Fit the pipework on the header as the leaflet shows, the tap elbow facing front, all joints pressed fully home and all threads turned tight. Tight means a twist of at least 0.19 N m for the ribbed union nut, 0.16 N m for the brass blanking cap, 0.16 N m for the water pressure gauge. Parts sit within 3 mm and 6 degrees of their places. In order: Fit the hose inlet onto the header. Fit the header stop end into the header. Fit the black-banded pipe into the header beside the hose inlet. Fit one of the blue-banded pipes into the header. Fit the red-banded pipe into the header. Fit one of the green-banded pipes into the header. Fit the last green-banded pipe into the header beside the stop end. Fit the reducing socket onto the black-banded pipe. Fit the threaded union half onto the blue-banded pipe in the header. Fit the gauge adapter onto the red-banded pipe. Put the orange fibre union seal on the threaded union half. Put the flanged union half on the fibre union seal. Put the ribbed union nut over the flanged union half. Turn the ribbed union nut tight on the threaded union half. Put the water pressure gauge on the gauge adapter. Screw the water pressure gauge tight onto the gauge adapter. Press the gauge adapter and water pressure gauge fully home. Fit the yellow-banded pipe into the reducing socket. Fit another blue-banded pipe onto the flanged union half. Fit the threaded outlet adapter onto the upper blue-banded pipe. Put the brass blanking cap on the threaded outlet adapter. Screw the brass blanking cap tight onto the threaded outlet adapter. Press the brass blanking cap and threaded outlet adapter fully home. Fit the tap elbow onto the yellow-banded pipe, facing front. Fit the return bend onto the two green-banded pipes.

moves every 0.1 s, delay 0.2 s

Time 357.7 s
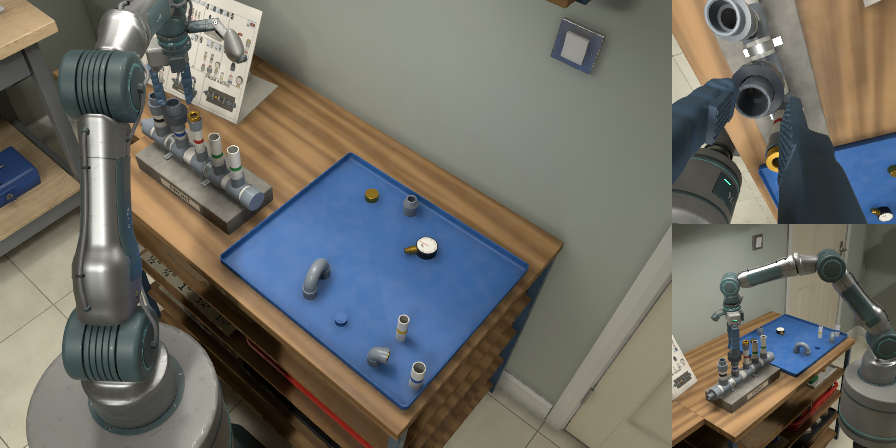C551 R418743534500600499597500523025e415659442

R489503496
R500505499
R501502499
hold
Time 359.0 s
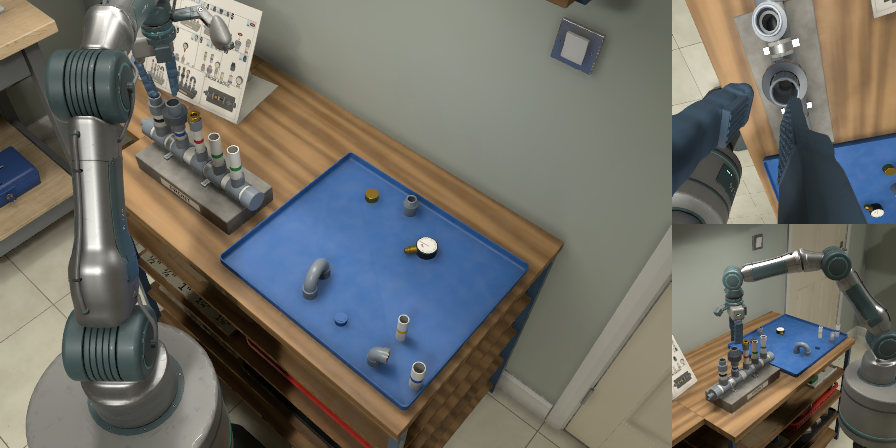C551 R416735531498600498593502536040e415656438

R525507486499480502507
R525507485500480502500
R525507485500479503504
R525507486500480503500
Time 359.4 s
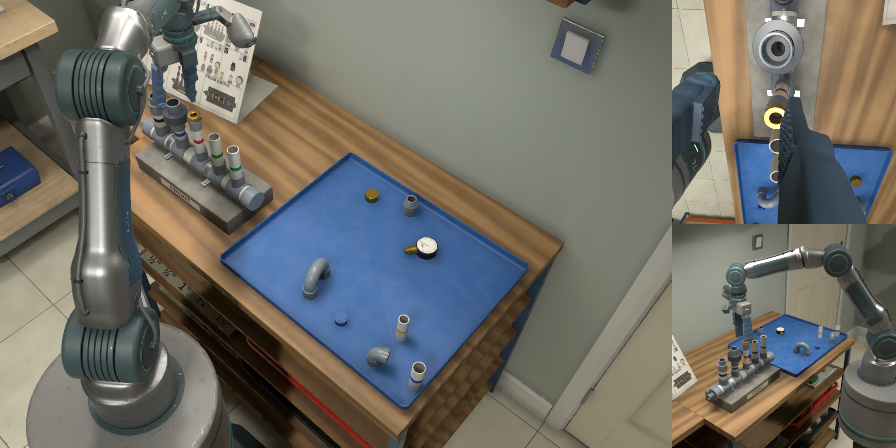C551 R426738526496600496579506561057e419655435

R526507487500480503500
R525507487500480503500
R525506486501480503500
R525507485501480503500
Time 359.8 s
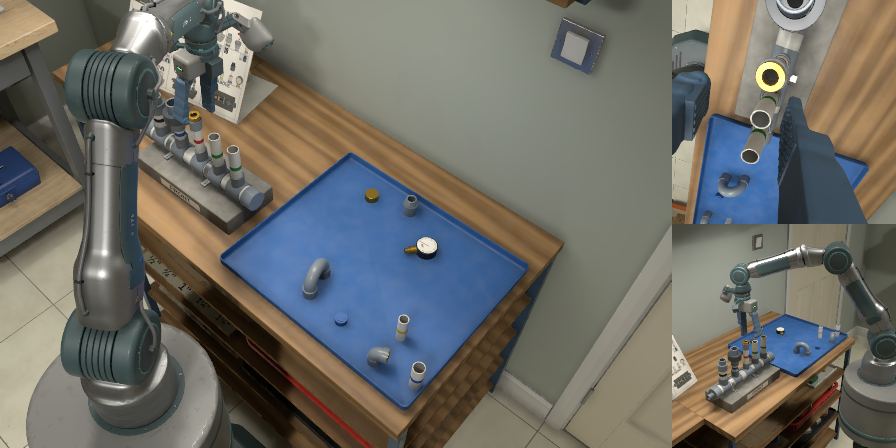C551 R436742521493600494559509581061e424654434

R525507486501480503503
R525507486501480503500
R524507486502480504500
R524507486502480504500
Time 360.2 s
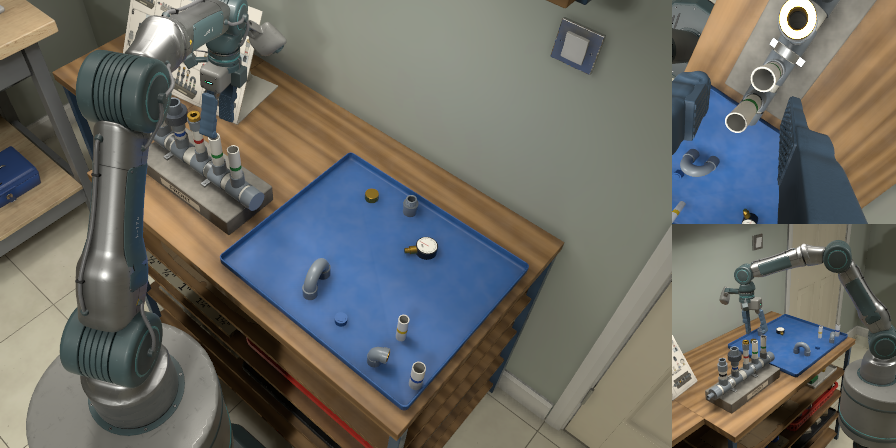C551 R446745516490599492533511594061e429654433

R525507486502480504500
R525507487502480504500
R525507486503480504500
R524507486503481504500
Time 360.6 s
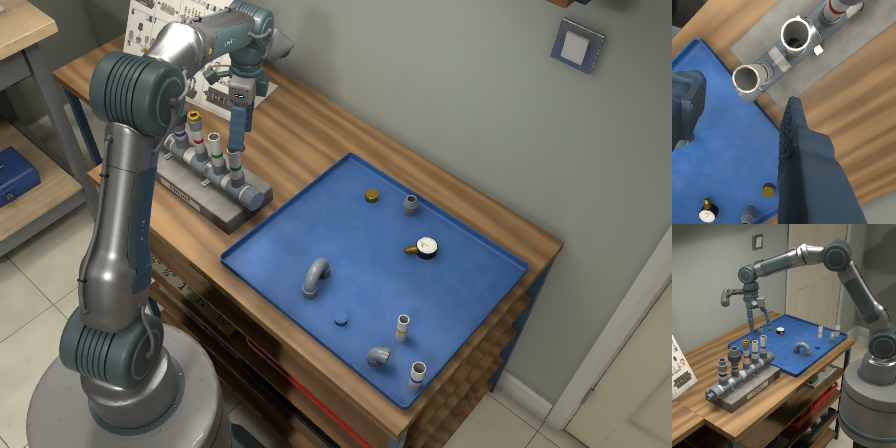C551 R456748511486599491505510599064e434655432

R524507486503481504500
R524507487504481504500
R525507487504480504500
R525507487504480504500
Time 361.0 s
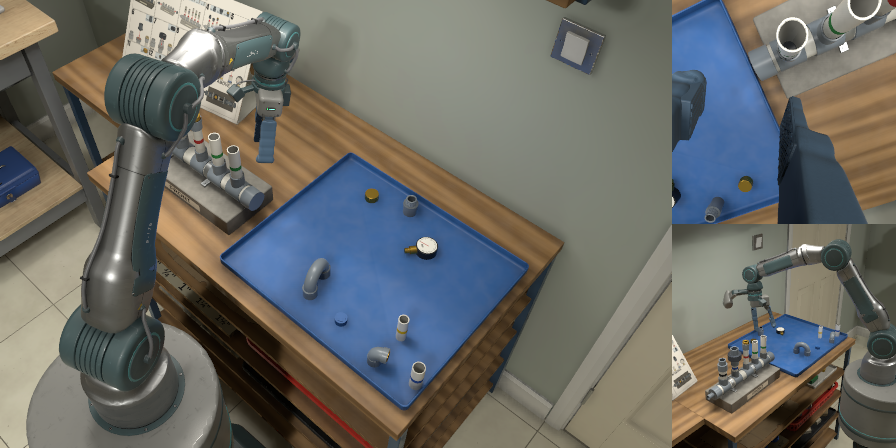C551 R466752506482598491477505597064e439656431

R525507487504480504500
R524506487505481504500
R524506487505481504500
R524507487505481504500
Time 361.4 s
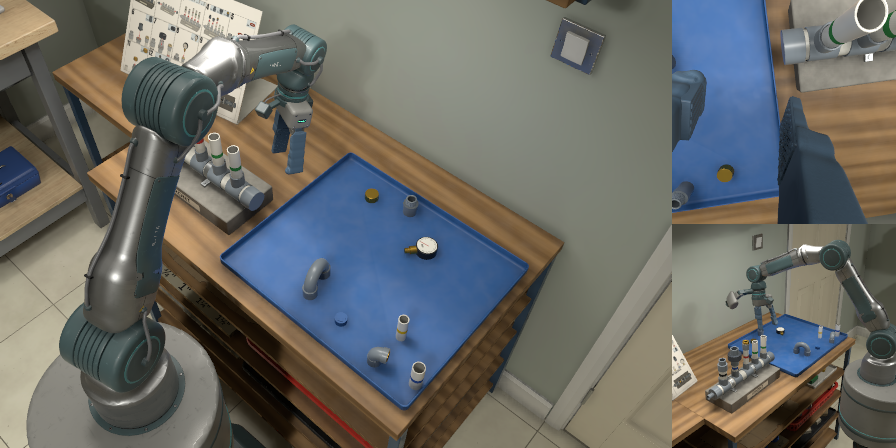C551 R476755501479597491451497587064e445658431

R524508487505481504500
R524507487506481504500
R524507487506481504500
R524507487506481503500
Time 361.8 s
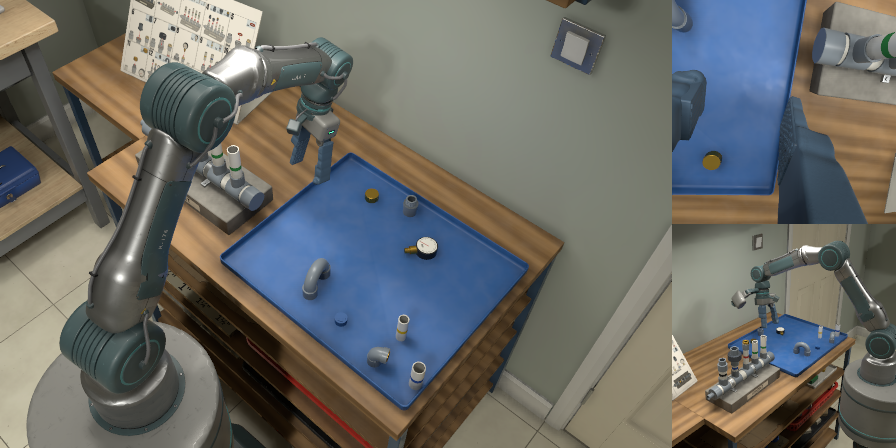C551 R486758497475596492430487571064e451660430

R523507487506481503500
R523507487507481503500
R524507488507481504500
R524507488507481503500
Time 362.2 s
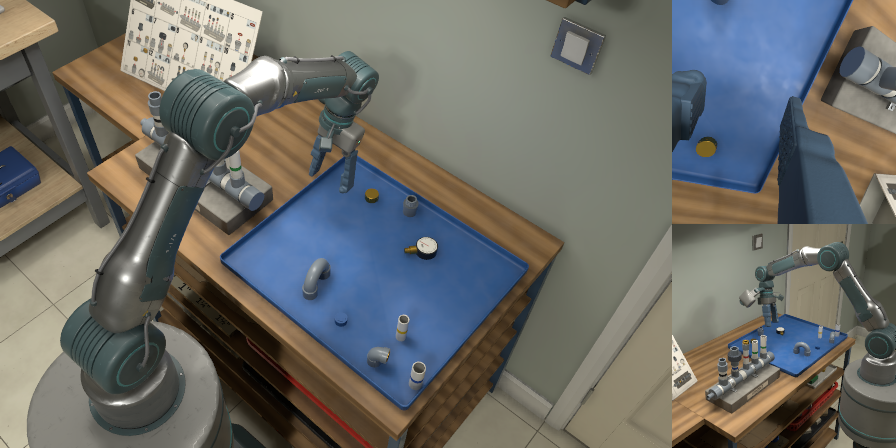C551 R495762492471596493415478548064e457663430

R523507487507482503500
R523506488508482503500
R523507488508482503500
R524508488508481503500
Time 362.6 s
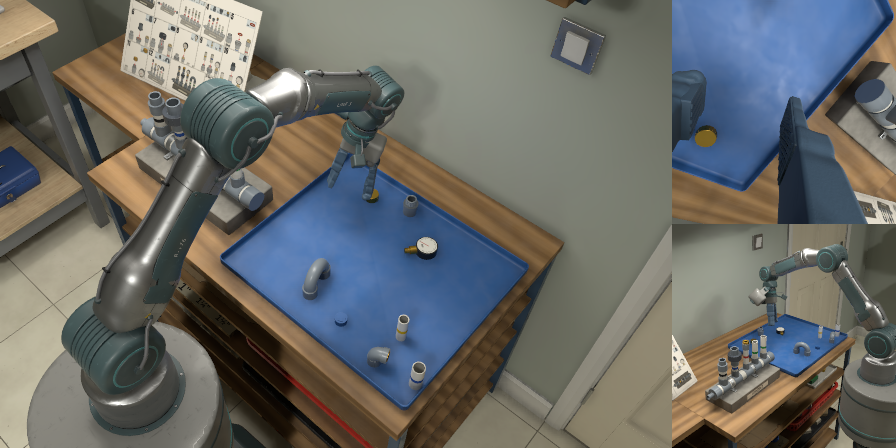C551 R505765487468594495407469522064e464667429

R523507488509482503500
R523507488509482502500
R523507487509482502500
R523507488509482502500
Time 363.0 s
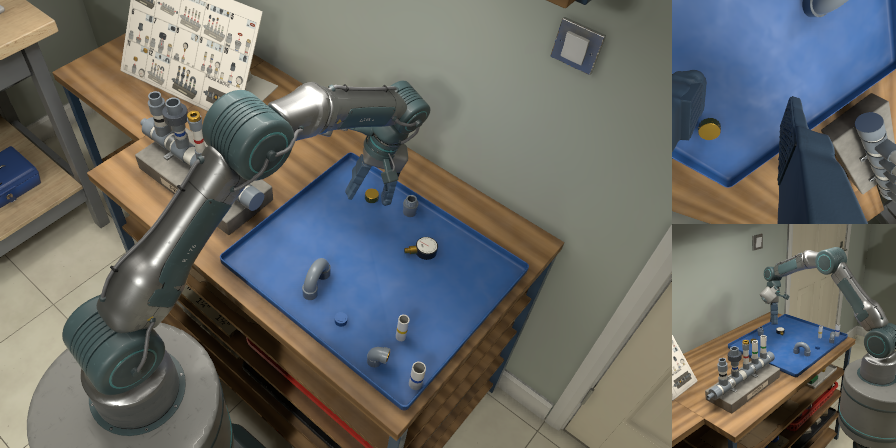C551 R515768483463593498407463493064e472672427

R523507488509482502500
R522507489510482501500
R522507489510483501500
R523506488510483501500
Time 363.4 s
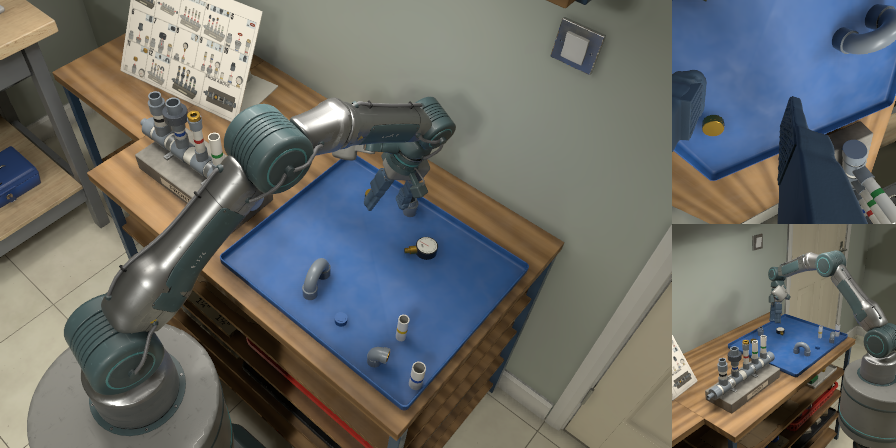C551 R525771478460592501414463465064e479678426

R523507488510483501500
R523507489511483500500
R522507489511483500500
R522506489511483500500
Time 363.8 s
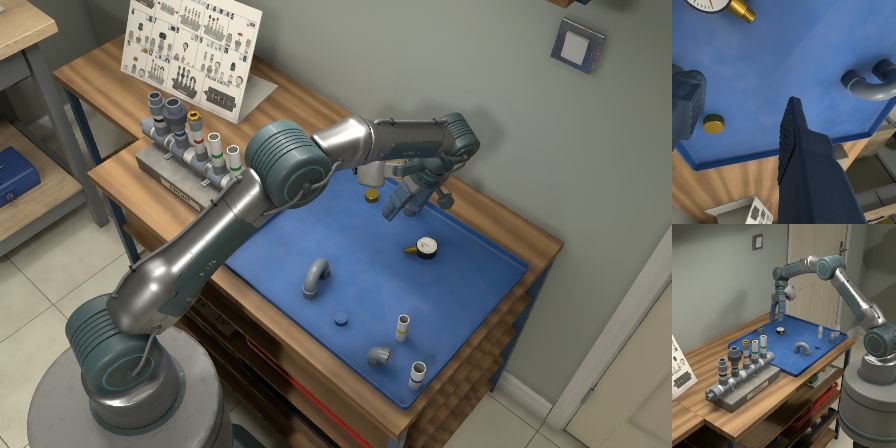C551 R534774474458591504426468441064e486685424

R522507489511483500500
R522507489511483500500
R522507489511483500500
R522506489511483499500
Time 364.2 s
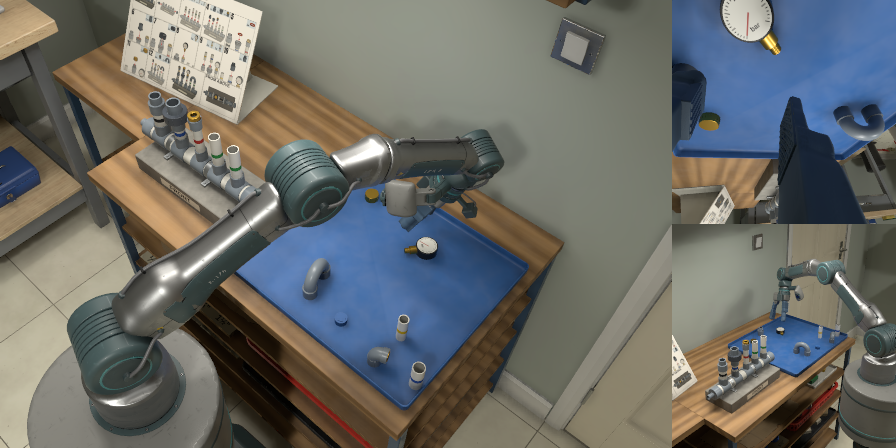C551 R544777470455589508443479420064e493693421

R521508489512484499500
R519513489511485499500
R516519491509487500500
R507522496505492500500
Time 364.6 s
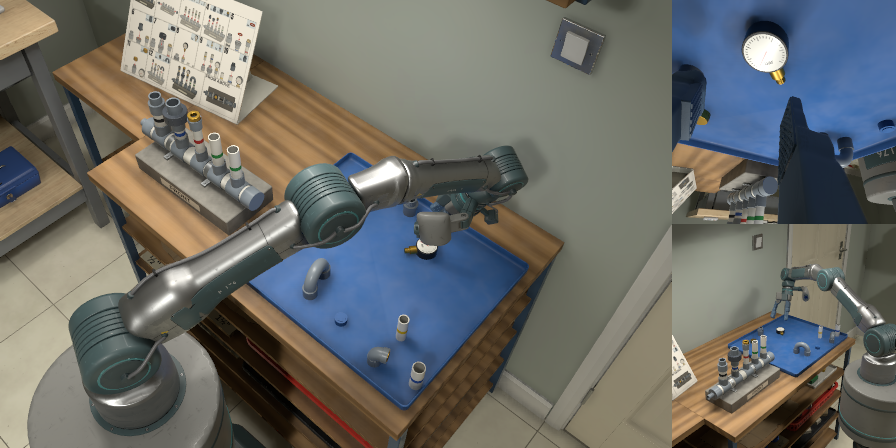C551 R553781466453587512464493407064e500705419

R498521500
R493511501
R495503500
hold
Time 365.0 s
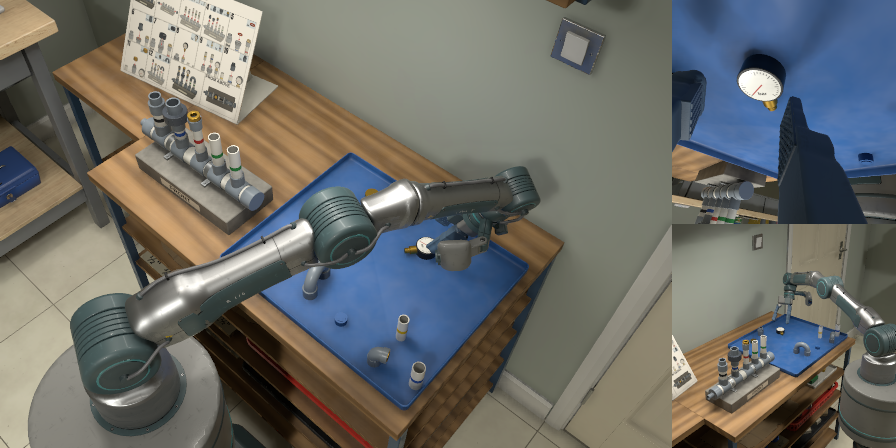C551 R556790464451586513473499404064e502712418

R499499500
hold
hold
R496502500
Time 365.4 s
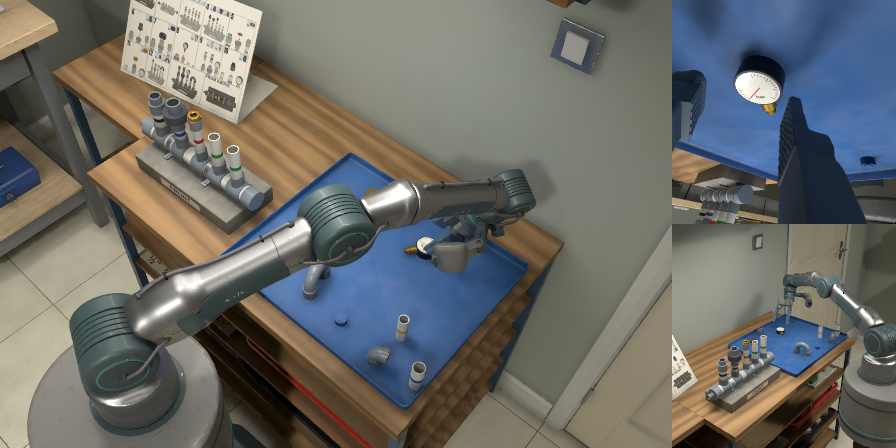C551 R556790464451586513473499404064e502712419

R493507501
R489514503
R488517504501501500500
R489515504
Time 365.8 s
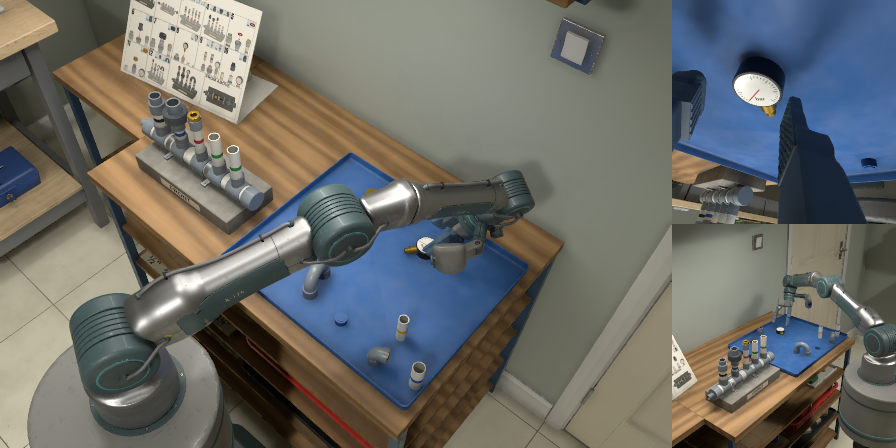C551 R554792465451586513473499404064e502710419

R492510503
R495504502500500499500
hold
hold
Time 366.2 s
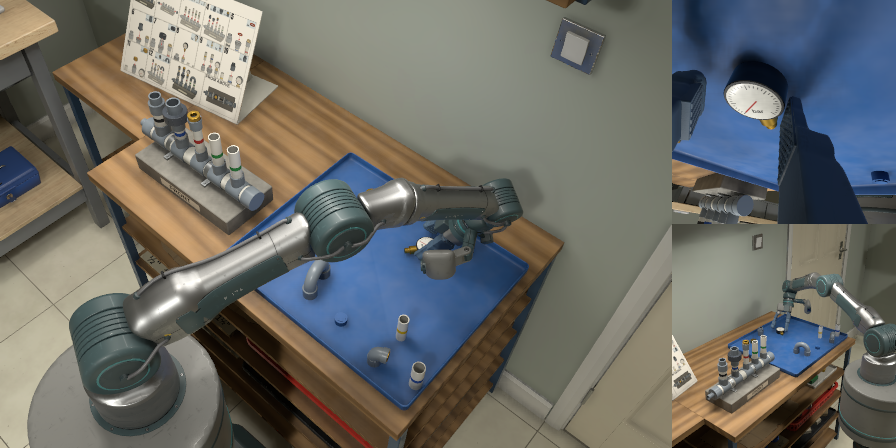C551 R551798466451586514472500404064e501709420

R499499500500500500460
R499499500500500500460
R498499500500500500460
R498498499500500500460
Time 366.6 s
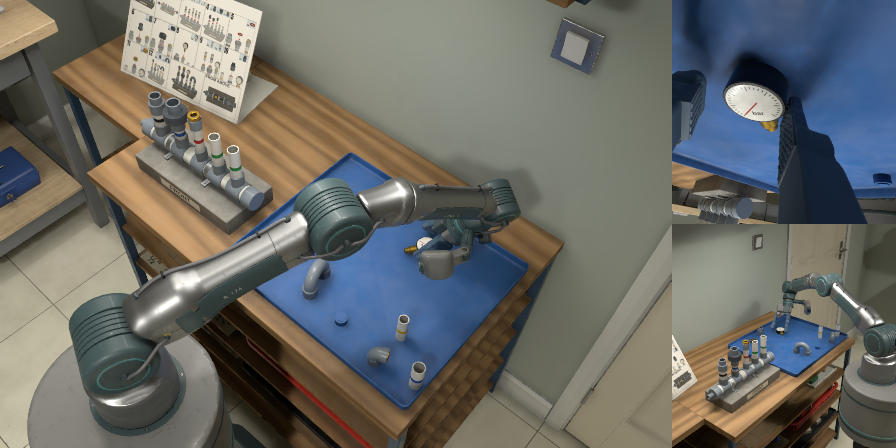C551 R551798466452587514472500404062e501709420

R498498499500500500490
R499498500500500500490
R499499500500500500490
hold
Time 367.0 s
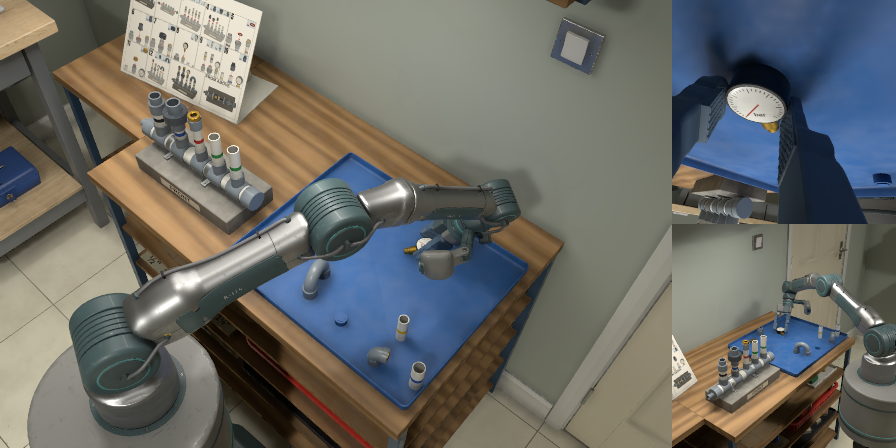C551 R551798466452586514472499404048e501709420

hold
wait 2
R497490500499500499500
R495481501498500498500
R487475504493500495500
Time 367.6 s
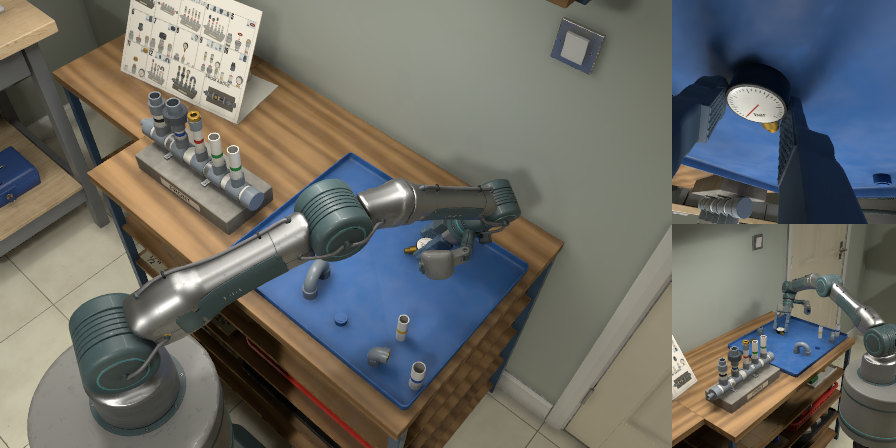C551 R551798466452586514472500404048e501709420

R478476506488500492500
R472479509485499490500
R471481509484499489500
R471484509484499488500
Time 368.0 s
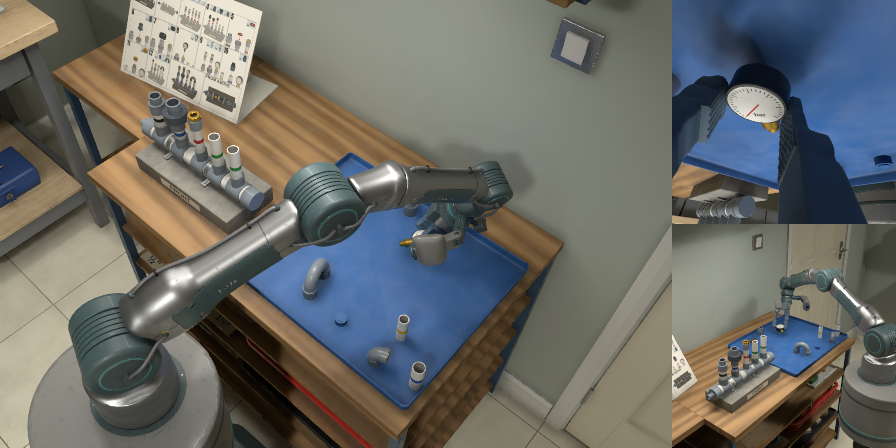C551 R545790468459591504471491405048e492694424

R470484509484499487500
R470483510486499486500
R470483510487498485500
R470483510488498484500
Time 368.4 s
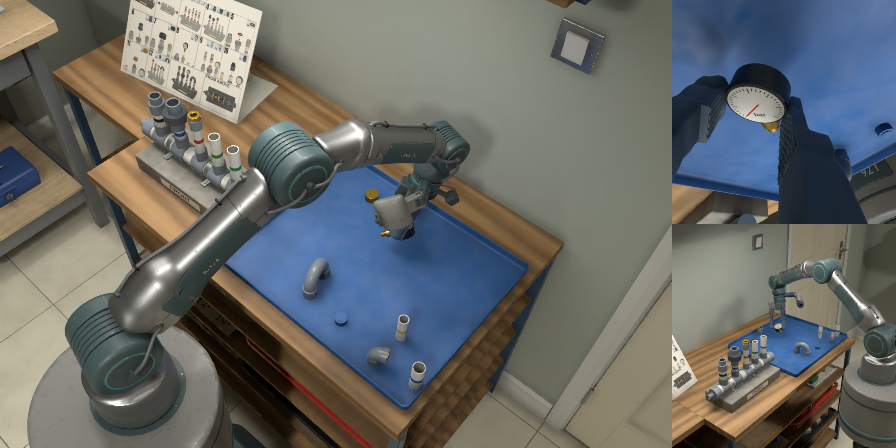C551 R534784471475595483469475408048e479682431

R469483511489497483500
R469482512491496482500
R469482512493495482500
R469482512495495482500
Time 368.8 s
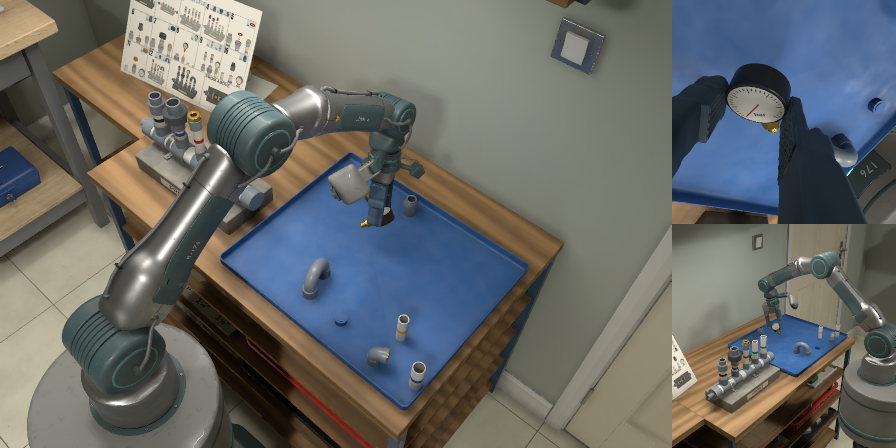C551 R522778476498595468466469411048e463671436

R469482512496495482500
R469481512498494482500
R470481513499492482500
R469481513501491482500
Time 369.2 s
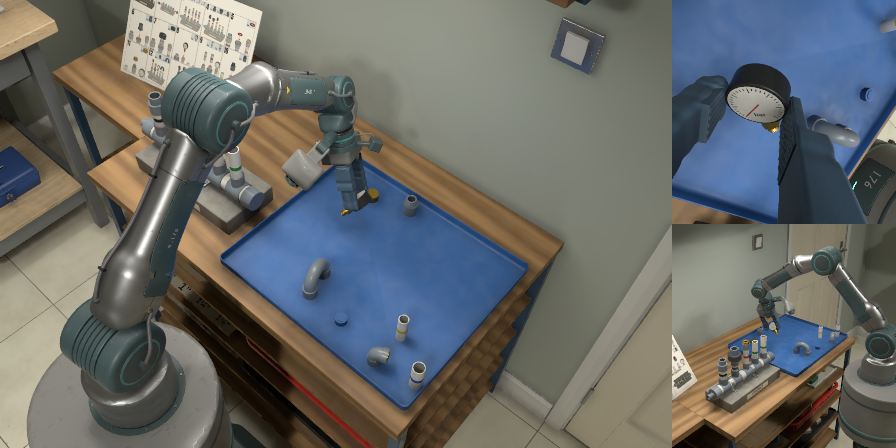C551 R510771481525589462464472411048e448663437

R469482513502491483500
R469481514504491484500
R469481514505490485500
R469481514506489485500
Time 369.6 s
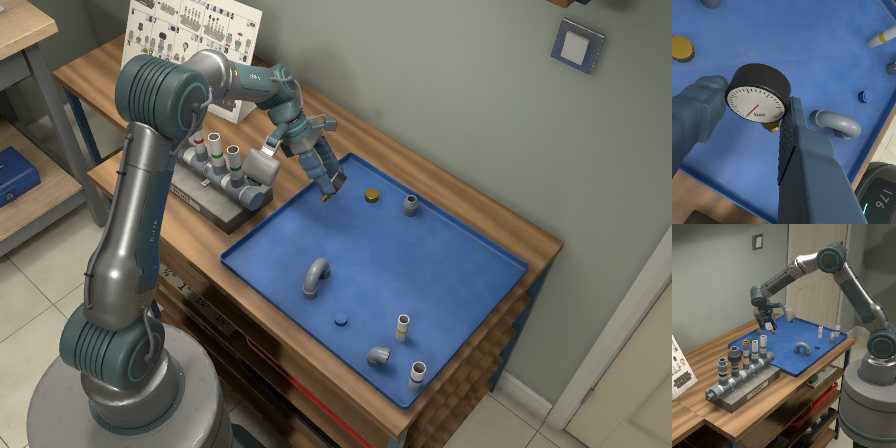C551 R498764487551580469470483406048e434656434

R468482514507488486500
R469482515508487487500
R468482515508486489500
R468482515509486490500
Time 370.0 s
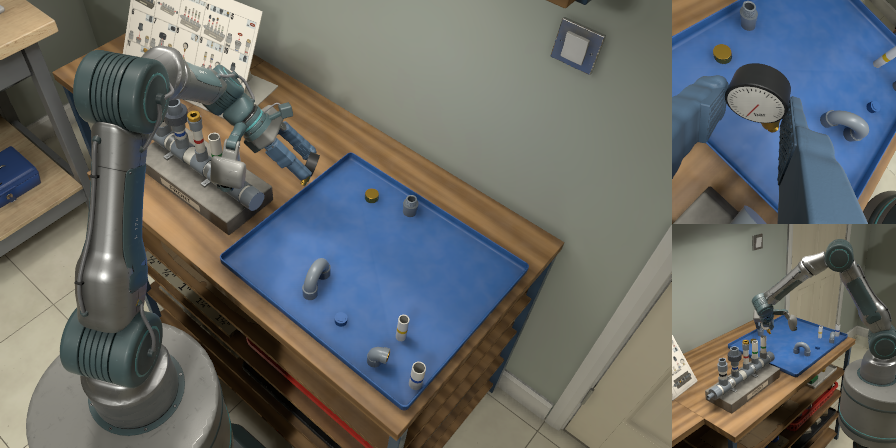C551 R485757493570570486483497401048e423651429

R468481515509485492500
R468482515510484493500
R468482515510484494500
R467482515510483496500
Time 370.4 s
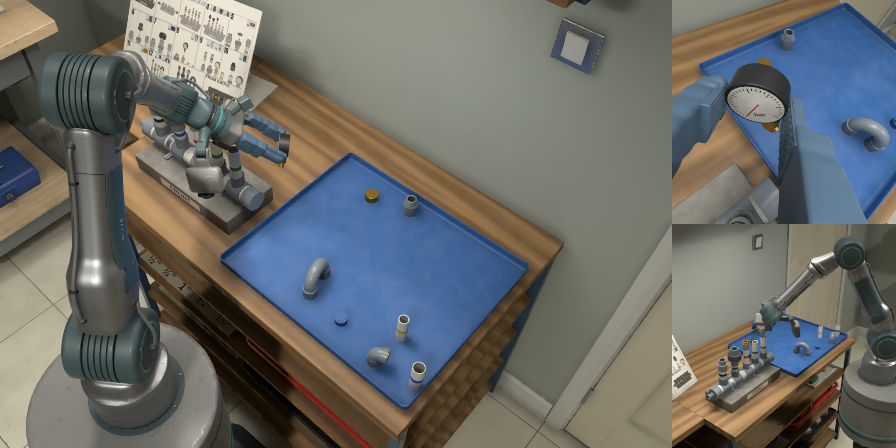C551 R473750500579560509504510401048e415647422

R467482516509483497500
R467482515509482498500
R466483515509482499500
R466482515508482501500
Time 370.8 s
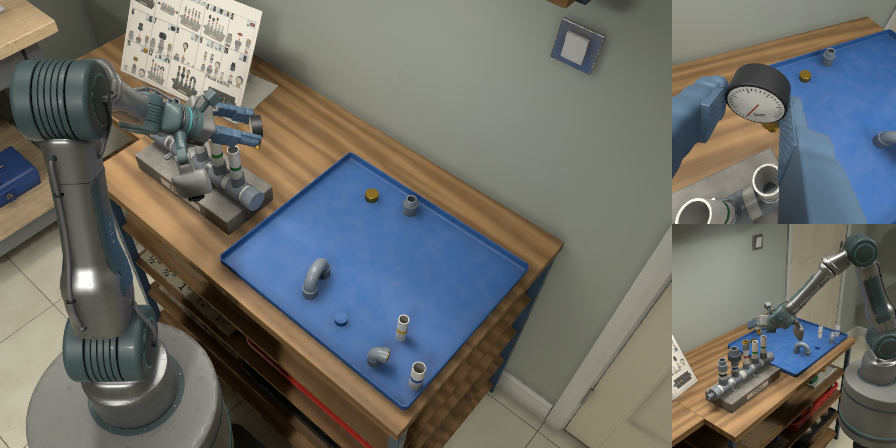C551 R459744506577552536528522407048e411643414

R466482515508482502500
R465482515507481503500
R465483514506481503500
R465483513505481504500
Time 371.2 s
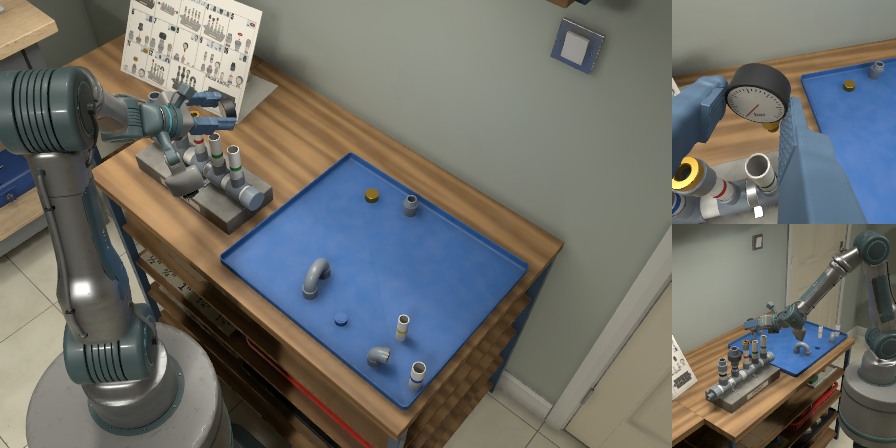C551 R445737513565548559550533419048e410641405

R468485513505482504500
R476493509504486503500
R486503505502491502500
R494505502
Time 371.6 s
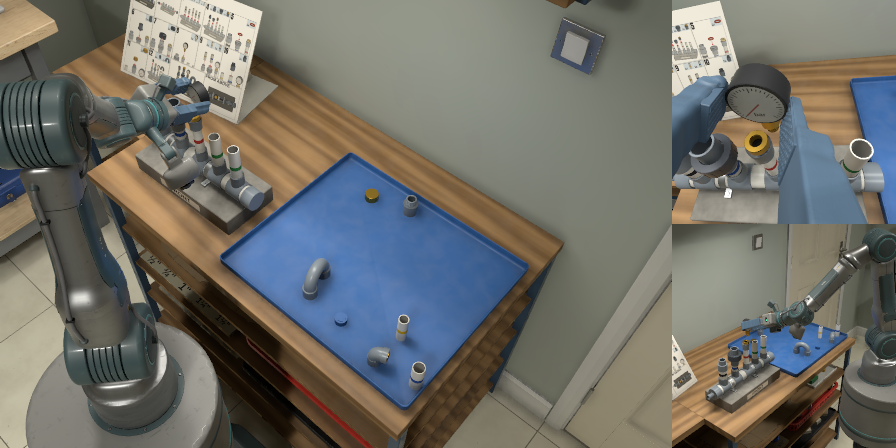C551 R431731518545546577566540437048e410639398

hold
hold
R501498498
hold
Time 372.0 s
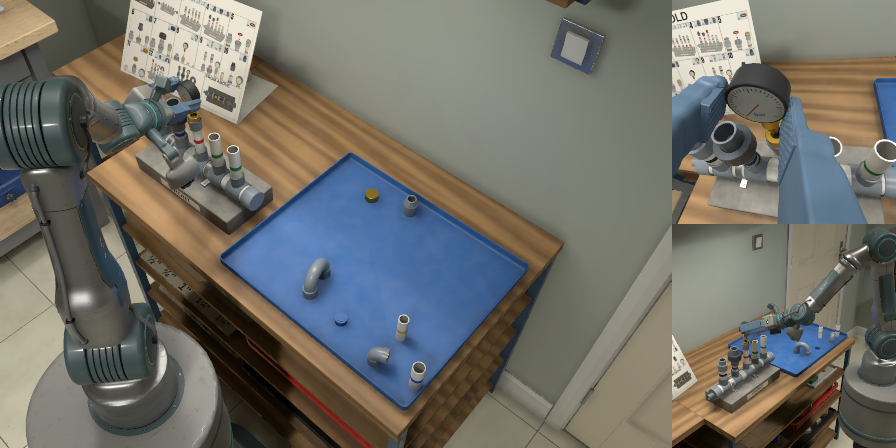C551 R429733520541545579569542441048e410639399

R500500498
R500501498501500499500
R500503498
R501504499
R500503499
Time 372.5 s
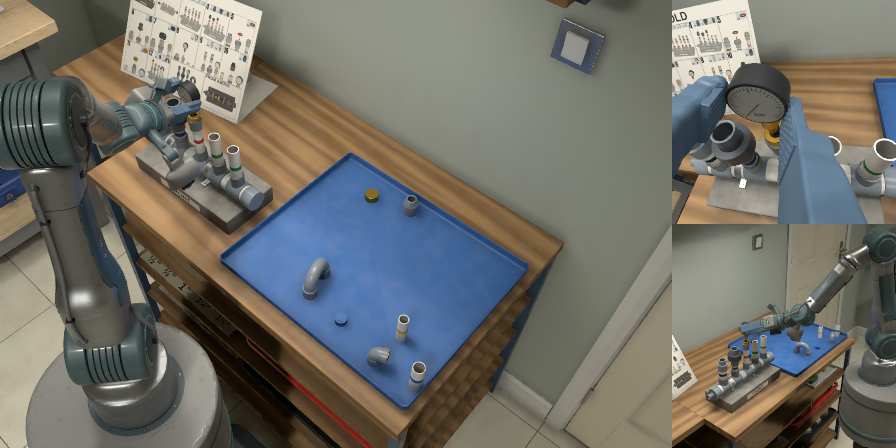C551 R429734519541545580569541441048e410639400

hold
hold
hold
R501500498
R501502498
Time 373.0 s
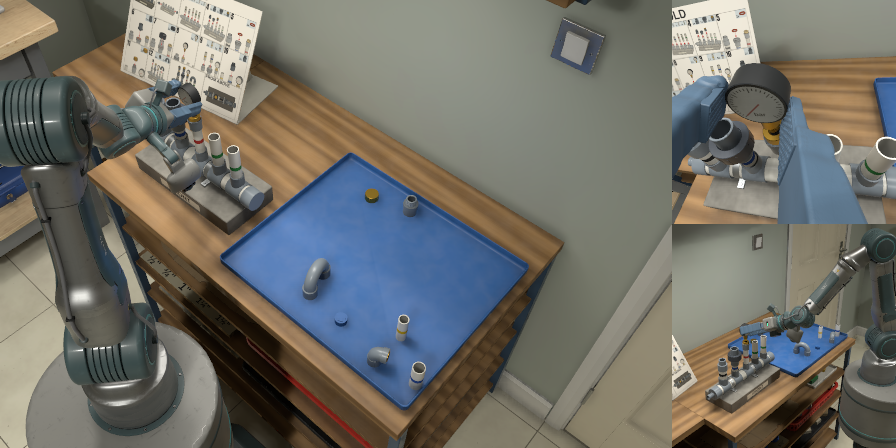C551 R429735520541545580569541441048e410640401

R501503498
R500503498
hold
hold
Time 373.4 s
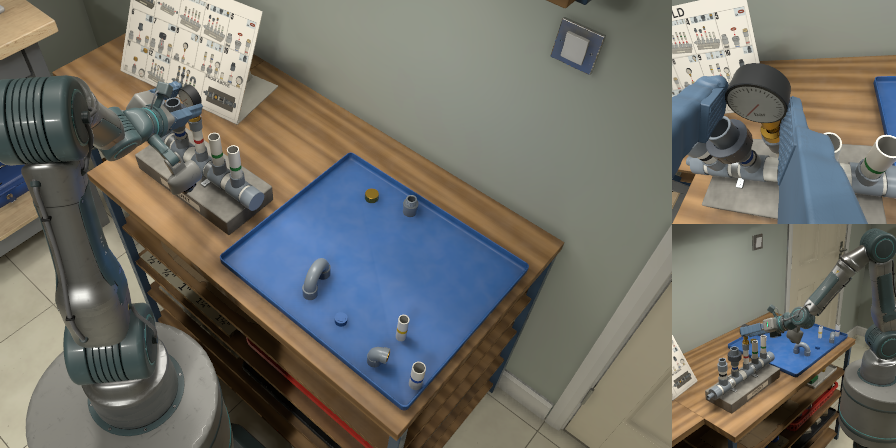C551 R429737519541545580569542441048e410640402

hold
R500499499501500500510
hold
hold
R500497499
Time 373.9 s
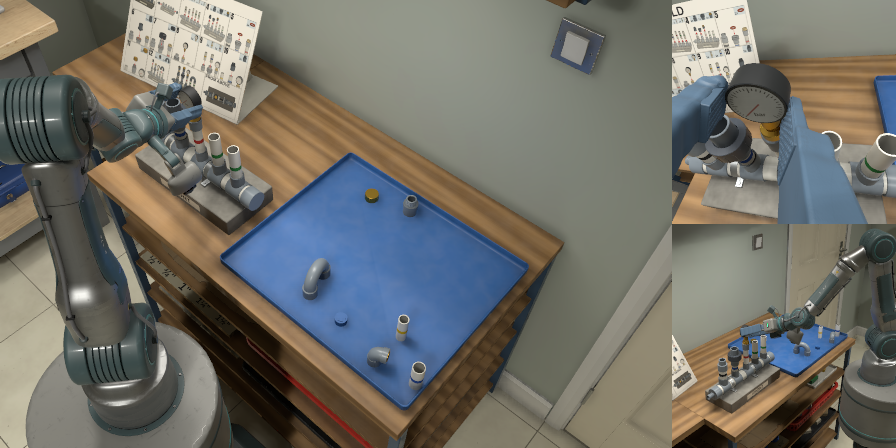C551 R429737519541544580569542441053e410640403

R500498498500500500504
R501498497
R501499497
hold
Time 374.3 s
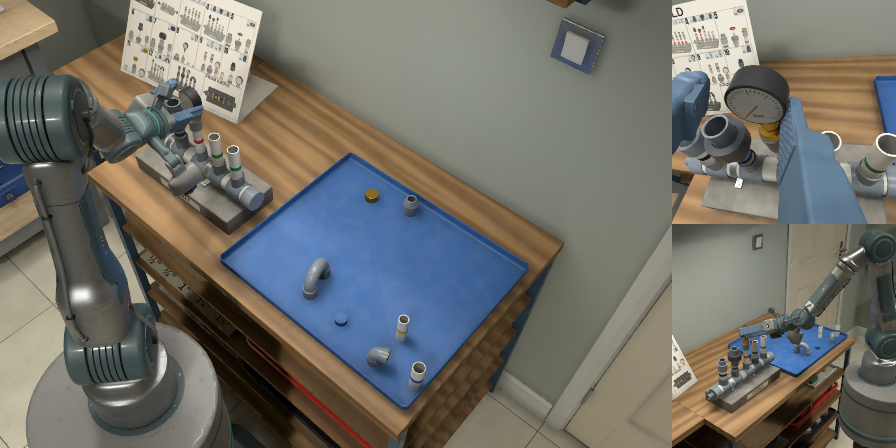C551 R429737519541544580569542441062e410640402

hold
hold
R497496492
R494489485
R491474479
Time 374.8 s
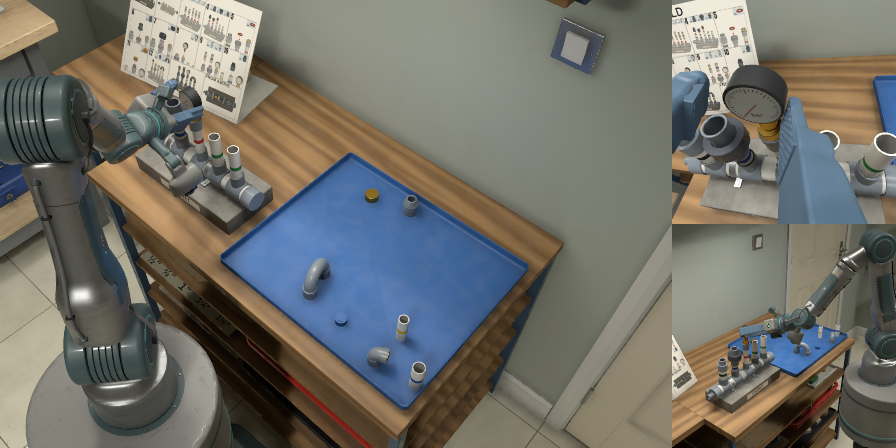C551 R430737519541544580569542441062e410640402

R492462479500501501495
R495463487501506503500
R500472497502513504490
R501486503502517506500
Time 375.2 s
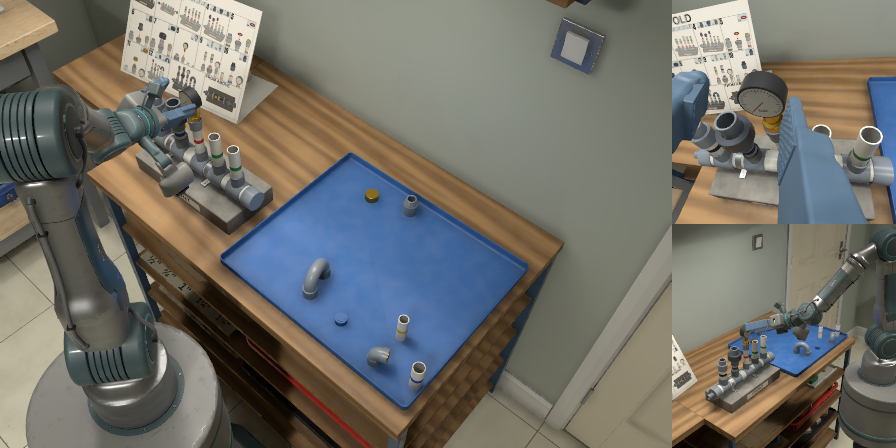C551 R427727511542544579568542440062e411637387

R501494503502518506496
R501497501502519507500
R501497501501519507497
R502497501501518508500
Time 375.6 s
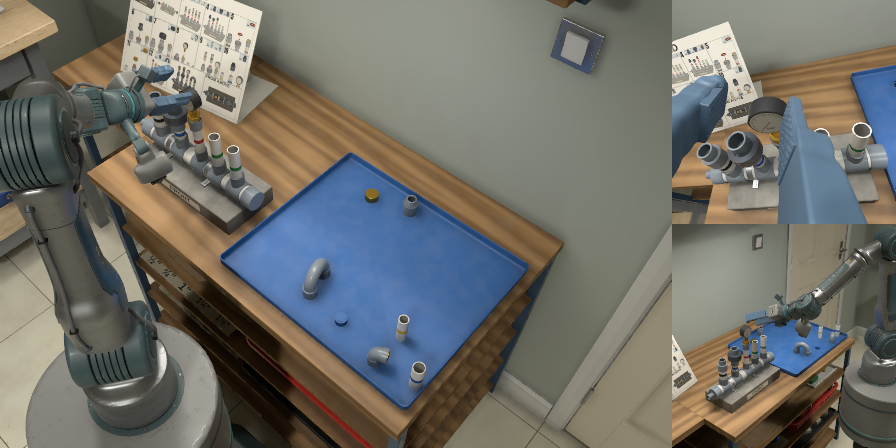C551 R427722512555546569549549428048e409638393

R501497501500518508500
R501498500500517509500
R500498501499517509500
R501498500499517510500
